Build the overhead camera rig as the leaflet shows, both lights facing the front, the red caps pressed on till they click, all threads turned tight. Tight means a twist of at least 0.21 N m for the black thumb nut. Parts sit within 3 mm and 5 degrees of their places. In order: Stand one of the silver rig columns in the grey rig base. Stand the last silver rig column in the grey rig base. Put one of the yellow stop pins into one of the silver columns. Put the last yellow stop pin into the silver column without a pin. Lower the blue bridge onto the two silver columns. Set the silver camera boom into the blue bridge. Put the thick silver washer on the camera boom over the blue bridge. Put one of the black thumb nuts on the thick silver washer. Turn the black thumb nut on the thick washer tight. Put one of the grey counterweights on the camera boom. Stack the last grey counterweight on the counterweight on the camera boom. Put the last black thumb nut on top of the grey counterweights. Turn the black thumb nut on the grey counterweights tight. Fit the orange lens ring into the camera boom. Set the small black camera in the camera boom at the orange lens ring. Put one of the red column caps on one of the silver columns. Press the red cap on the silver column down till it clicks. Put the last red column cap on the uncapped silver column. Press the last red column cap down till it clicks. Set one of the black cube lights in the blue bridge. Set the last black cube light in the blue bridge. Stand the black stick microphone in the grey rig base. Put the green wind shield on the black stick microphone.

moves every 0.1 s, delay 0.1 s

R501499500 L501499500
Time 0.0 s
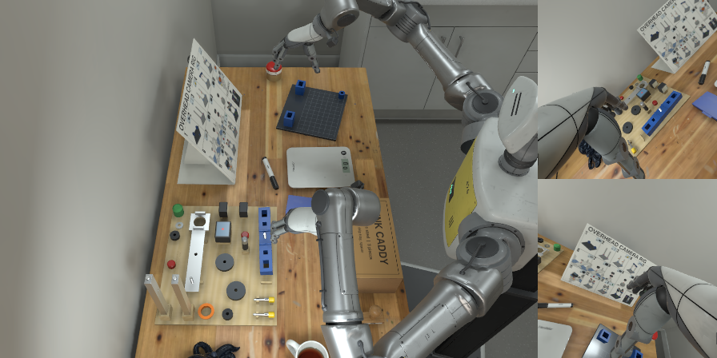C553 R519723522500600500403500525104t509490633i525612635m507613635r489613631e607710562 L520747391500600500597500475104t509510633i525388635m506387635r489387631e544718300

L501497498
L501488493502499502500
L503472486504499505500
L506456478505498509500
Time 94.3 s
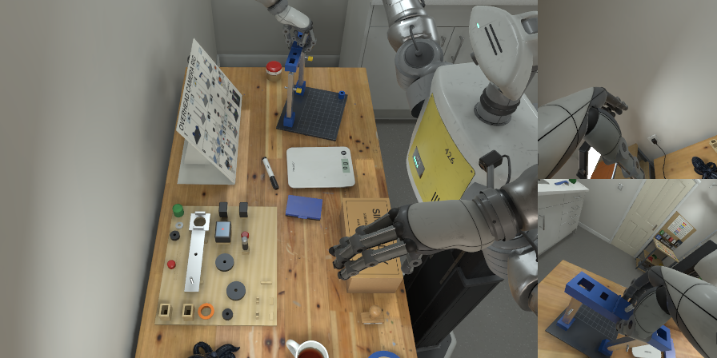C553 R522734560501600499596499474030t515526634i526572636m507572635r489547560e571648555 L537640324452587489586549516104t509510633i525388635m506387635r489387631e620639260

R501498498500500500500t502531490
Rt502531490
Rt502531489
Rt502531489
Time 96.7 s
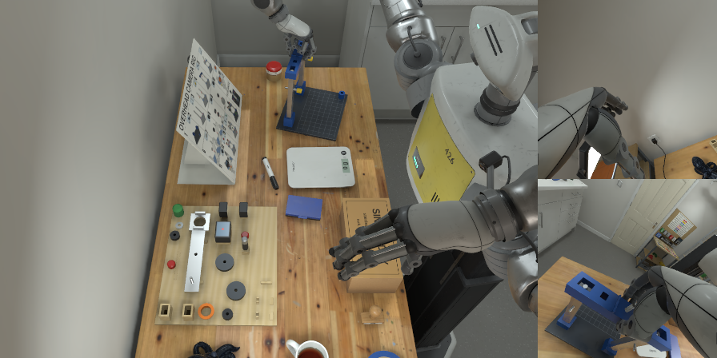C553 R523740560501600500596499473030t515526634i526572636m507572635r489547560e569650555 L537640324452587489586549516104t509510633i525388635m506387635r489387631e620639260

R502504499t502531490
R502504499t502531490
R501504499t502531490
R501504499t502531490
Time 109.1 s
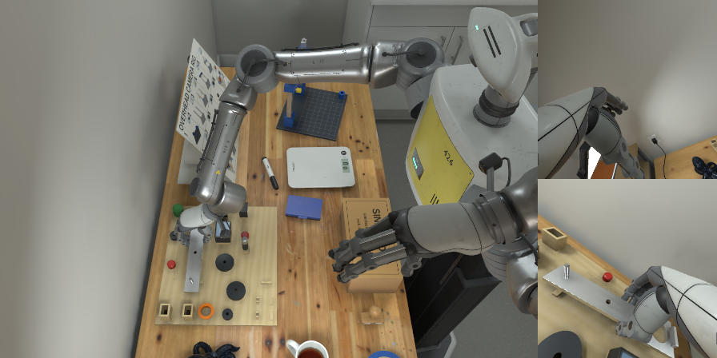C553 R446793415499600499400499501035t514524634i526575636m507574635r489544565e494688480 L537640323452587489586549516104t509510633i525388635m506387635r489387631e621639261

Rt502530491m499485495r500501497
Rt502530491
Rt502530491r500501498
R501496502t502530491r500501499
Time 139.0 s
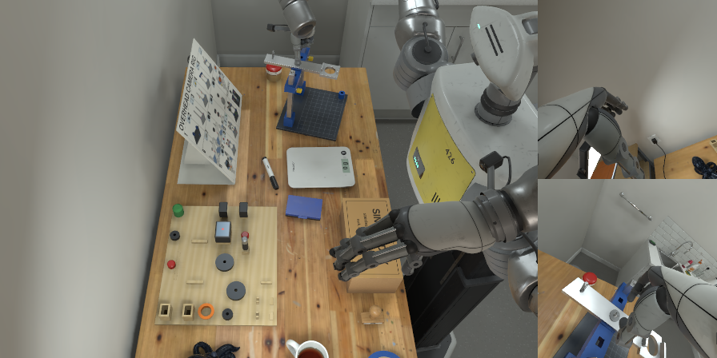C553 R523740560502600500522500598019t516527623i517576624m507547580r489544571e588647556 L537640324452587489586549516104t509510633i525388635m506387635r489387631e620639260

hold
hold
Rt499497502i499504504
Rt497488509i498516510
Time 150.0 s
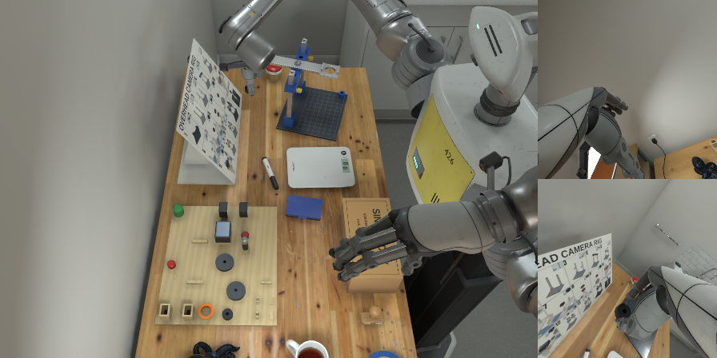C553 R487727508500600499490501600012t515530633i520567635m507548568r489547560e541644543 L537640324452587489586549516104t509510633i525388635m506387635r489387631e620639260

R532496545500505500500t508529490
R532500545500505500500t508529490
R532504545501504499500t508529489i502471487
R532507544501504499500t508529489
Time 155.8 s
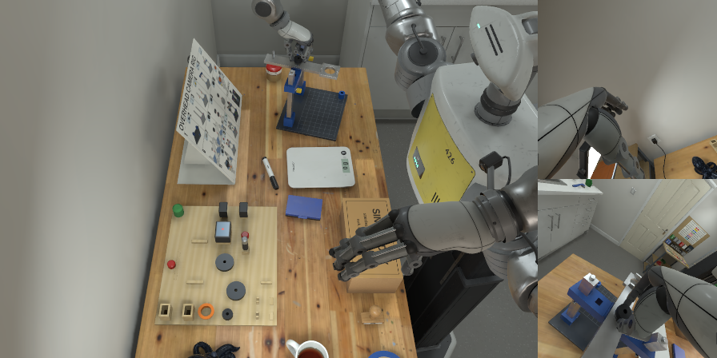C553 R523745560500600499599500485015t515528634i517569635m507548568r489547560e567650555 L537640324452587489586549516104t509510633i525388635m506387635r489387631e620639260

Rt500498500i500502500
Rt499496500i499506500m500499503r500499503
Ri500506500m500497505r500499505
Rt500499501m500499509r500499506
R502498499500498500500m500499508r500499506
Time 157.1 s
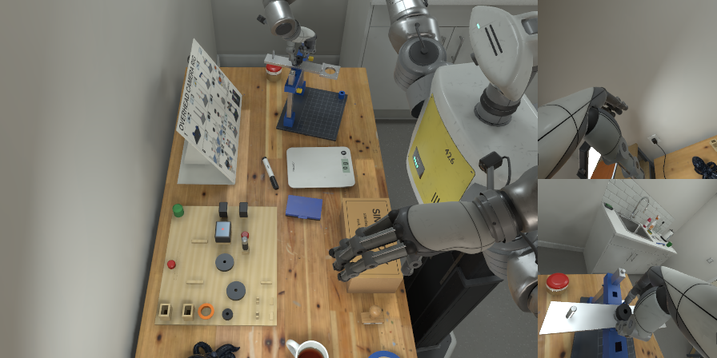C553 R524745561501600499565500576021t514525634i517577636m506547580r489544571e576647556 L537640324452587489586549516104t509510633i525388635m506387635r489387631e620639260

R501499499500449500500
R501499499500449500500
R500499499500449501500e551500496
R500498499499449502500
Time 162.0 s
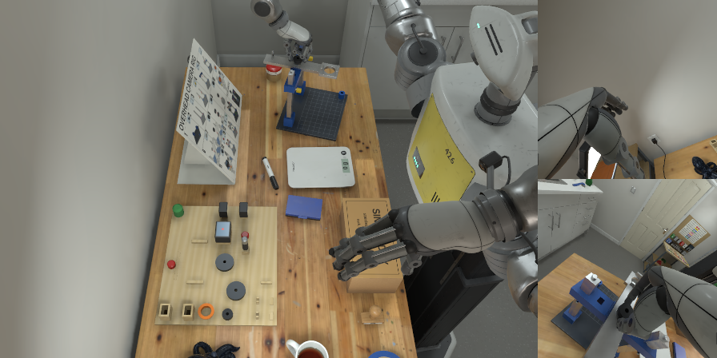C553 R522745561500600499599500484016t515529634i516573635m507548567r489547560e566650555 L537640324452587489586549516104t509510633i525388635m506387635r489387631e620639260

Rt499497500i500502500m500498508r500499506
R501498499500498500500m500499508r500499506
R501499499500481500500t500501500i500499500m500501506r500499505
R501499499500462500500r500498504
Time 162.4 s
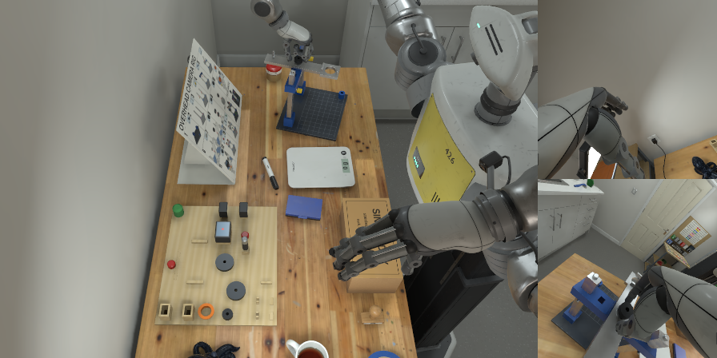C553 R522745561500600499599500489021t514525634i516577635m507546577r489545567e566650555 L537640324452587489586549516104t509510633i525388635m506387635r489387631e620639260

R501498498500452500500m500501502r500498503
R501498498500449500500
R502498498500448500500m500500501
R502498499500449500500e525498504
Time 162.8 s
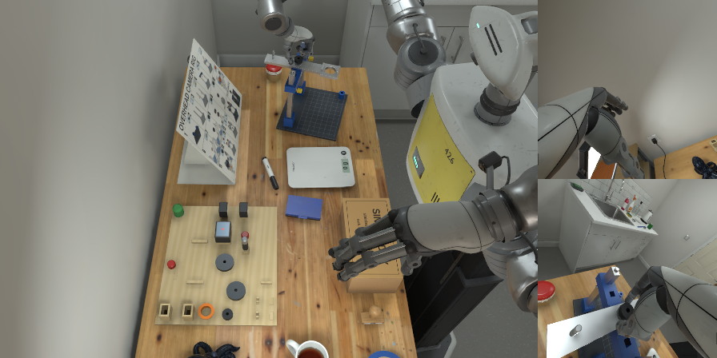C553 R522745560500600498583501555020t514525634i516576635m507547579r489543571e570648555 L537640324452587489586549516104t509510633i525388635m506387635r489387631e620639260

R501499499500450501500 Le499500500
R501499499500449501500
R502499499501449501500
R502499499500449501500e549501499
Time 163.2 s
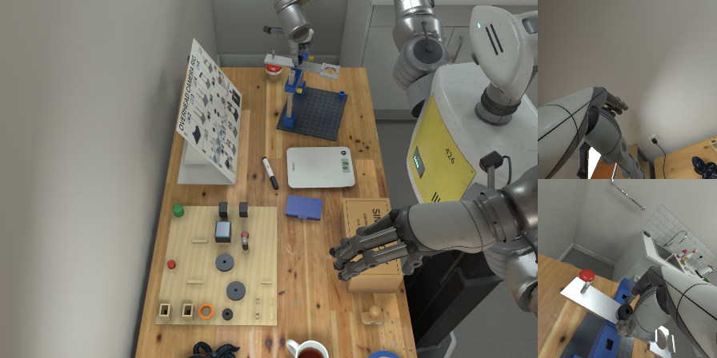C553 R522745561501600498523501597020t514525634i516576635m507547580r489543571e583647557 L537640324452587489586549516104t509510633i525388635m506387635r489387631e619639260

R502498499500449501500
R502498499500449501500e553500493
R503499499500449501500
R503499500499452502500
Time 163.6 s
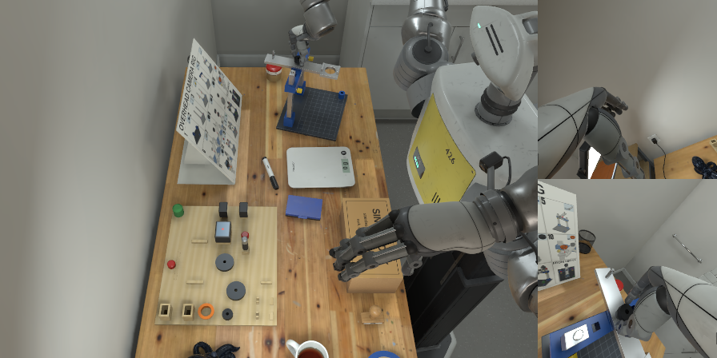C553 R522745560503600500451502587020t514525634i516576635m507547580r489543571e603647555 L537640323452587488586549516104t509510633i525388635m506387635r489387631e620639260

R502498501499468502500e522492492
hold
hold
R500499499500500501500
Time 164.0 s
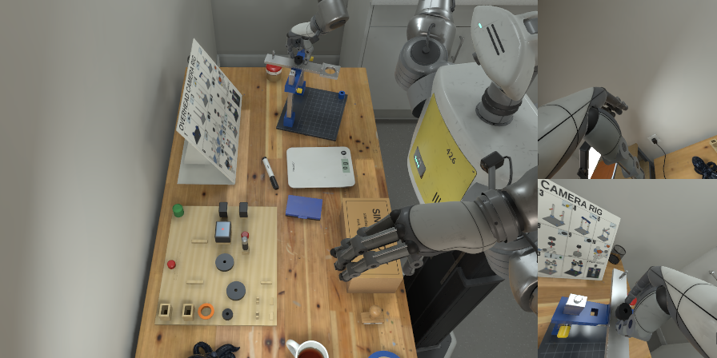C553 R523745560502600500422502563020t514525634i516576635m507547580r489543571e613644552 L537640324452587489586549516104t509510633i525388635m506387635r489387631e620639260

hold
hold
hold
hold
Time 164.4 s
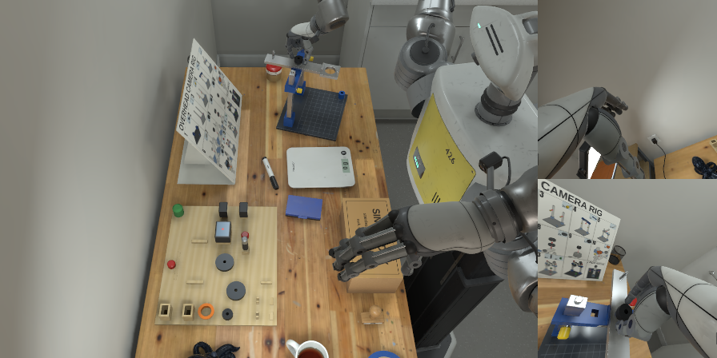C553 R523745560501600500422501563020t514525634i516576635m507547580r489543571e613645552 L537640324452587489586549516104t509510633i525388635m506387635r489387631e620639260

Rt501504500i500497500
Rt501506500i500495500
Ri500495500
Rt500499500i500495500
Rt501509498i501491498m500500499r500500499
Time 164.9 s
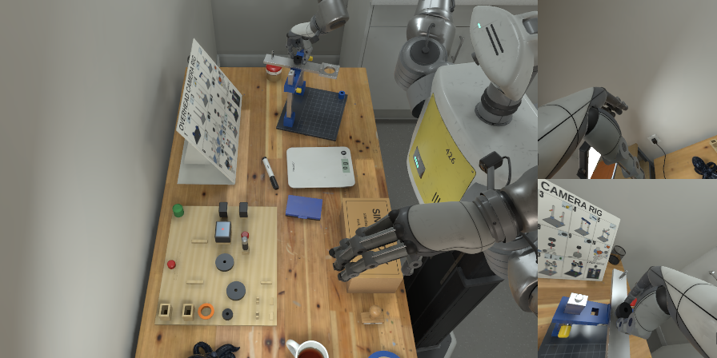C553 R523745560501600500422501563015t515529635i516573636m507547580r489543571e613645552 L537640324452587489586549516104t509510633i525388635m506387635r489387631e620639260

Rt502519494i503482494m500500497r500500497
Rt503530489i504475490m500500496
Rt503529489i504475490r500500497
R501499499500509500500t502526492i503477492m500500497r500500497
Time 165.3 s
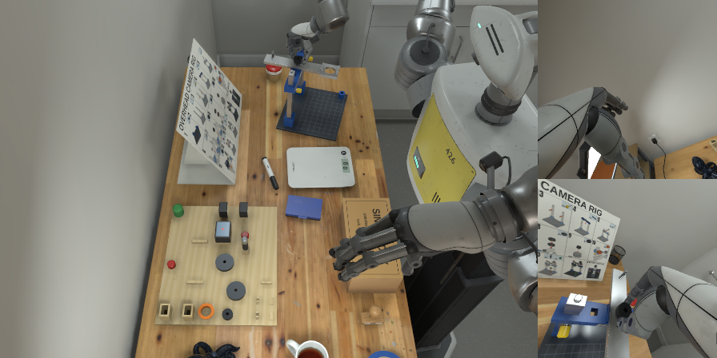C553 R523745560501600500422501563012t515531634i517570635m507547577r489543569e613645552 L537640324452587489586549516104t509510633i525388635m506387635r489387631e620639260

R502499499499529500500t501516496i502484496m500500497r500500497
R501498500499545500500t501515496i502486496m500500497r500500497e473511510
R500499500500550500500t501518495i503483495m500500497r500501497
R500499500500551499500t502522493i504480493m500500497r500501497
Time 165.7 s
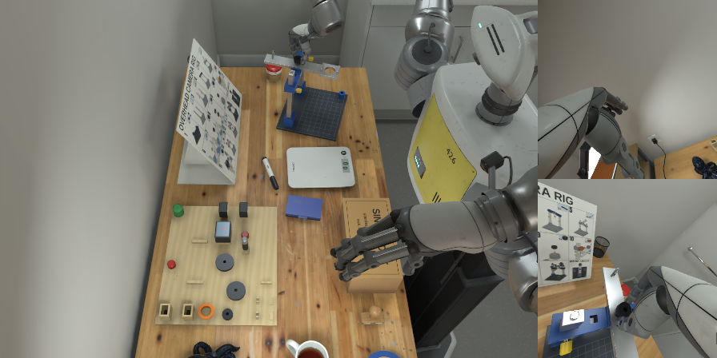C553 R523745560501600498450502586012t515531634i516571635m507547574r489543565e608647554 L537640324452587489586549516104t509510633i525388635m506387635r489387631e619639260

R501499500500551499500t502525492i504477492m500500497r500501497
R501499500500551499500t503528490i504474490m500500497r500501498e451502503
R502499500500551499500t503531488i504472489m500501497
R502499500500551499500t503530488r500501499
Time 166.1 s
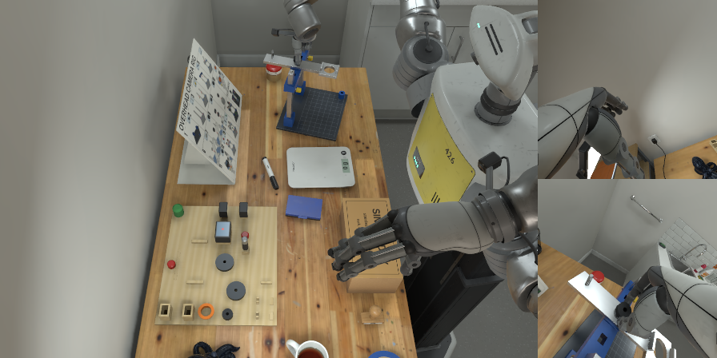C553 R523745561499600497522503598011t515531634i517570635m507547570r489545562e589648557 L536641324452587489586549516104t509510633i525388635m506387635r489387631e619639260

R502499500500551499500t503530488m500501499r499501499
R502499500499552499500t503531488r499501499
R502499501499552499500t504531488r500501499
R503499501499551499500t504531488
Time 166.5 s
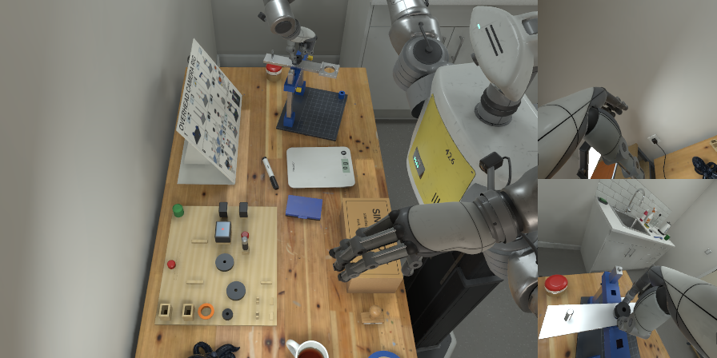C553 R523745560497600498582503557011t515531634i521569635m507548568r489546561e574648556 L537640323452587489586549516104t509510633i525388635m506387635r489387631e620639260

R503499501499551500500t504531488
R503499501500542500500t505531488
R503499502500523500500t505531488
Rt505531488
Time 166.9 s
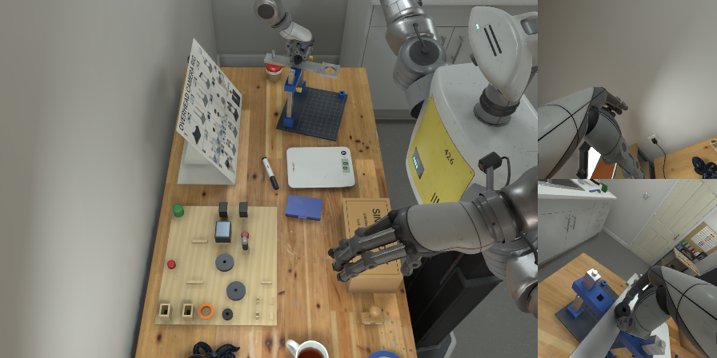C553 R523745560497600500600503491011t515531634i520569635m507548568r489546560e569649555 L537640324452587489586549516104t509510633i525388635m506387635r489387631e620639260

hold
hold
R501499500
hold
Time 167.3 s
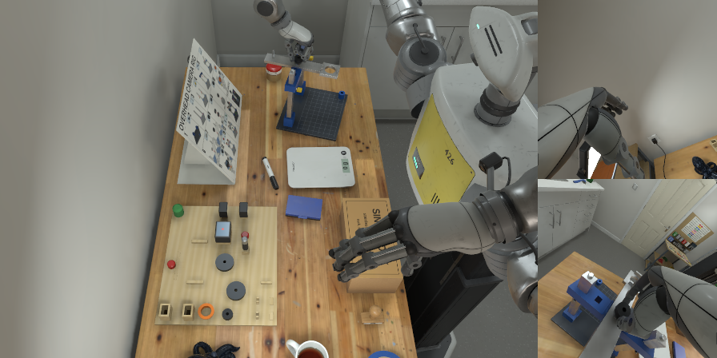C553 R523745560497600499599503485011t515531634i520569635m507548568r489546560e569649555 L537640323452587489586549516104t509510633i525388635m506387635r489387631e620639260

hold
R502499501
Rt504521493i500480493
Rt501505499i500496499
Rt500499500i501500500
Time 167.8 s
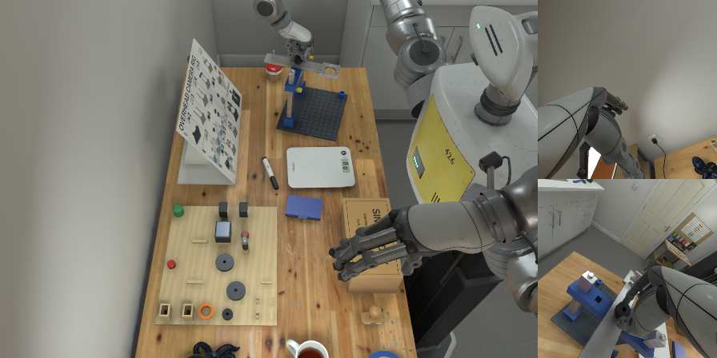C553 R523745560497600499599503485011t515532634i520570635m507548568r489546560e568649555 L537640324452587489586549516104t509510633i525388635m506387635r489387631e620639260

Ri501501500
Rt500500499
Ri500501500
Rt500498500i501503500
Rt500497500
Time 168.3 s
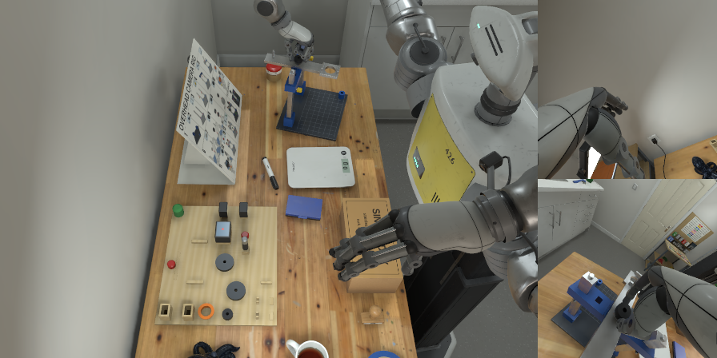C553 R523745560497600499599503484016t515528634i520572636m507548568r489546560e568649555 L537640324452587489586549516104t509510633i525388635m506387635r489387631e620639260

R502499500500494500500
R503499501500475500500t499497500i498501500m500499504r500499504
R503498501500458500500t500499500i497500500m500499506r500497507
R502498500501451500500i496500500m500500506r500497507
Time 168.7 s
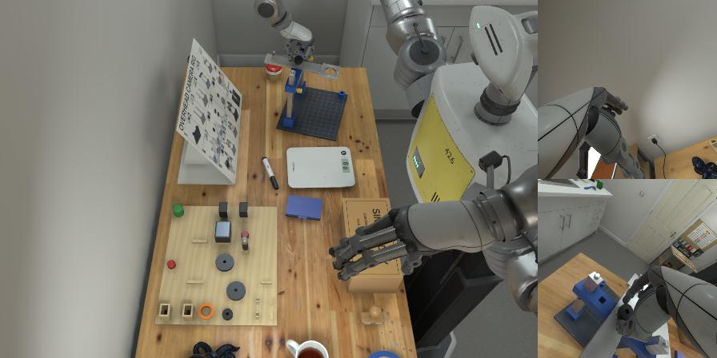C553 R524745561497600499600503500020t514526634i521575636m507548569r489546561e569649555 L537640324452587489586549516104t509510633i525388635m506387635r489387631e620639260

R500498498501449500500i497500500m500500507r500499506
R500498498501449500500m500500506r500500504
R500499499501449500500r500500503
R501499500501449500500e531498502
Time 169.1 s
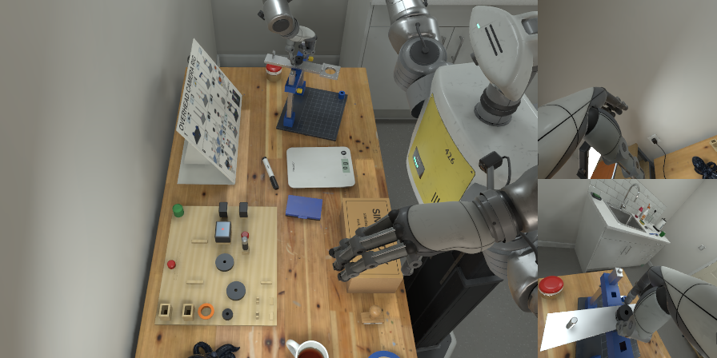C553 R523745561499600498574503567020t514525634i517575636m507547578r489544569e575647556 L537640324452587489586549516104t509510633i525388635m506387635r489387631e620639260

R501499499501449500500r500500501
R501499498500449501500
R501499498500449501500e546497497
R501498498501449501500 Le496501499
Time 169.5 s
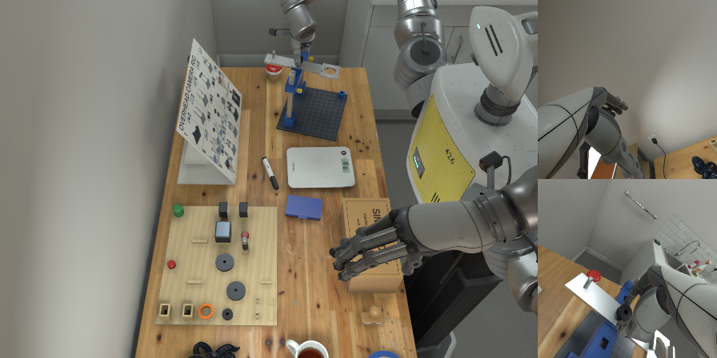C553 R523745561501600498509502600020t514525634i517575636m507547579r489544571e590646556 L537640324452587489586549516104t509510633i525388635m506387635r489387631e621639261

R501498498501449501500m499500501e547496492
R502499498500449501500
R502499499500455501500
R502498500500474502500e516493494
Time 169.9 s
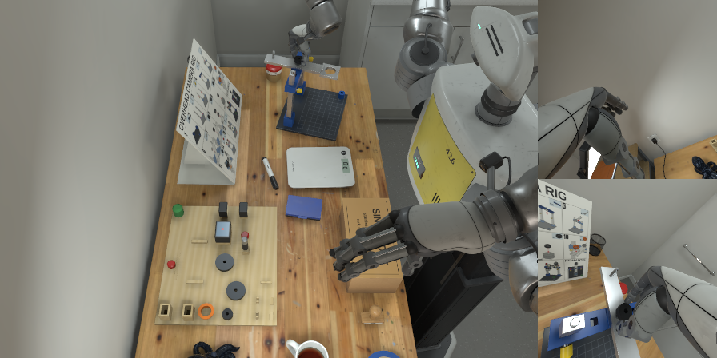C553 R523745560503600499439502579020t514525634i517575636m507547580r489544571e607644553 L537640324452587489586549516104t509510633i525388635m506387635r489387631e621639260

R501498500499491502500
hold
hold
Rt500502501i499497500
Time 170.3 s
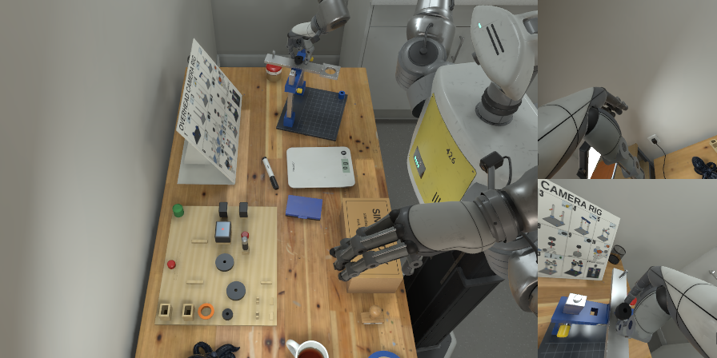C553 R523745560502600500422501563020t514525634i517575636m506547580r489544571e611642552 L537640324452587489586549516104t509510633i525388635m506387635r489387631e619639260

Rt501504501i500494500
Rt501504500
Rt501506500i500493500
Rt501506500i500498500
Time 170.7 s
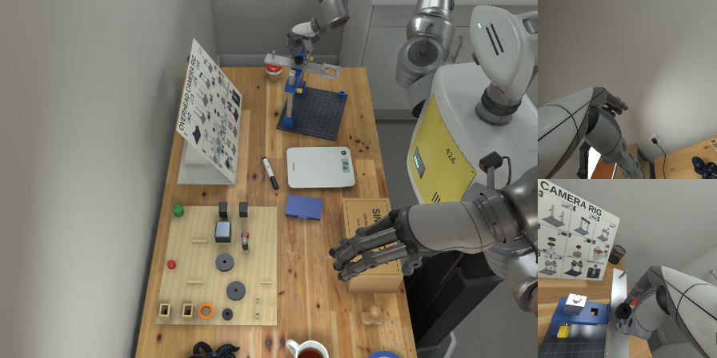C553 R523745561501600500422501563015t515528635i517572636m506547580r489544571e611642552 L537640324452587489586549516104t509510633i525388635m506387635r489387631e619639260

Rt500503499i500495498
Rt501515496i502483495m500500498r500500498
Rt502525491i504472489m500500496r500500497
R501499499500506500500t503531488i506468487r500500497
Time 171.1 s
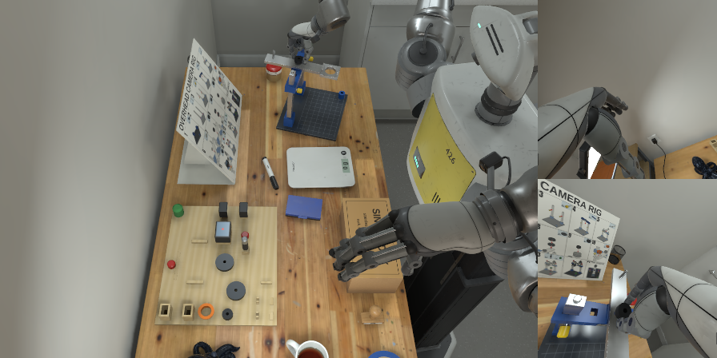C553 R523745560501600500422501563013t515530634i516570636m506547580r489544570e611642552 L537640324452587489586549516104t509510633i525388635m506387635r489387631e619639260

R502499498500525500500t503531488m500500497r500500497
R501499498499542500500t503531488i506469487m500500497r500500497e477512509
R501499498500550500500t503530489m500500497r500500497
R501499498500551499500t503530488m500500497r500501497
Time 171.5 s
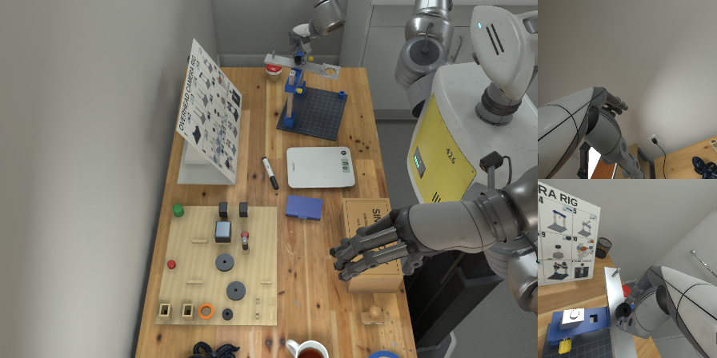C553 R523745560501600498446502584011t515531634i516569635m507548575r489544566e607644554 L537640324452587488586549516104t509510633i525388635m506387635r489387631e620639260

R500499498500551499500t503530488m500500497r500501497
R500499498499551499500t503531488m500500497r500501497
R501499498499551499500t503530488m500500497r500501497
R501499499499551499500t503530488m500500497
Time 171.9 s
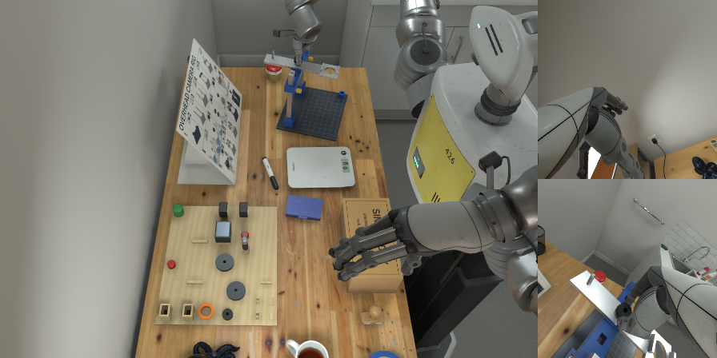C553 R523745560498600497518503598011t515531634i516569636m507548572r489545563e588646556 L536640324452587489586549516104t509510633i525388635m506387635r489387631e620639260

R500499499499551499500t502530488m500501497r500501499
R500499499499551499500t502530489r500501499
R501499499499551500500t502530489
R500499499499552500500t502530489
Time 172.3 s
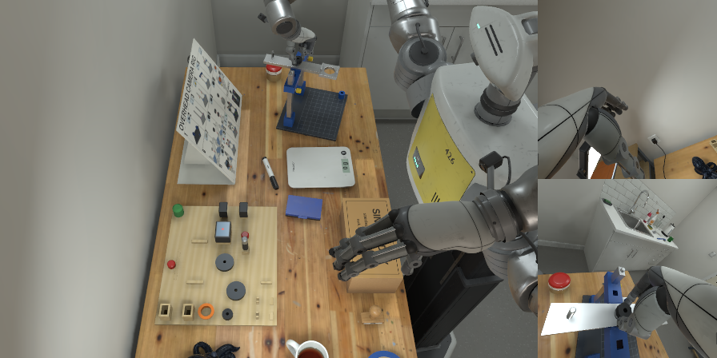C553 R523745560497600497580504560011t515531634i516569636m507549568r489546560e574648556 L537640324452587489586549516104t509510633i525388635m506387635r489387631e620639260

R500499499499551500500t502530488
R500499500499545500500t502530488
R501499500499527500500t502530489
Rt502530489
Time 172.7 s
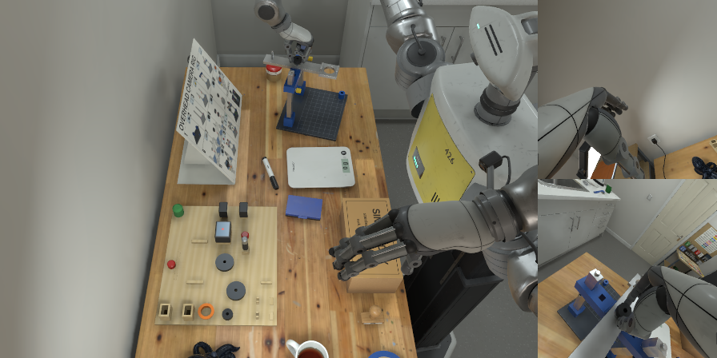C553 R522745560496600500600504492011t515531634i516569636m507549568r489546560e569649555 L537640324452587489586549516104t509510633i525388635m506387635r489387631e620639260

Rt502530489
Rt502530488i506468486
Rt501520494i504478493
Rt500505499i501495499
